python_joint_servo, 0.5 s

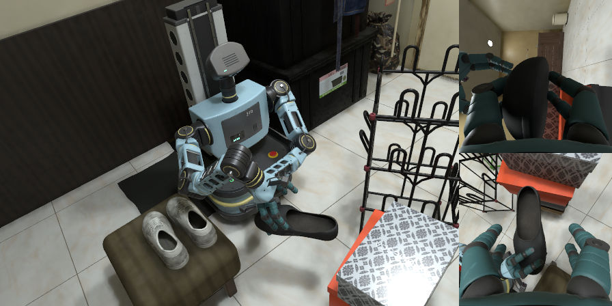R joints 88 28 -36 62 73 -108 88, 611 -212 525, 30 39 -87, 54 -82 -19, 102, tips 19 -59 131, 19 59 131, -19 59 131, -19 -59 131. L joints 55 -10 -77 77 135 53 -94, 564 -226 420, 89 -43 18, 17 -5 -98, 37, tips 19 25 130, 19 -28 130, -19 -36 131, -19 25 131. Torso joints 14. Camera 1122 -607 1260, -70 36 -62, 56 81 -17
right.servo_j([1.539, 0.490, -0.621, 1.089, 1.269, -1.891, 1.529])
right.gripper.move(0.102)
right.move_thumb(0.019, -0.059, 0.131)
right.move_index(0.019, 0.059, 0.131)
right.move_middle(-0.019, 0.059, 0.131)
right.move_ring(-0.019, -0.059, 0.131)
left.servo_j([0.959, -0.167, -1.341, 1.345, 2.353, 0.925, -1.647])
left.gripper.move(0.037)
left.move_thumb(0.019, 0.025, 0.130)
left.move_index(0.019, -0.028, 0.130)
left.move_middle(-0.019, -0.036, 0.131)
left.move_ring(-0.019, 0.025, 0.131)
torso.move(0.014)

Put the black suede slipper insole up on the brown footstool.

left.servo_j([0.979, -0.184, -1.383, 1.339, 2.373, 0.875, -1.714])
left.gripper.move(0.021)
left.move_thumb(0.019, 0.010, 0.125)
left.move_index(0.019, 0.004, 0.118)
left.move_middle(-0.019, -0.009, 0.125)
left.move_ring(-0.019, -0.008, 0.115)
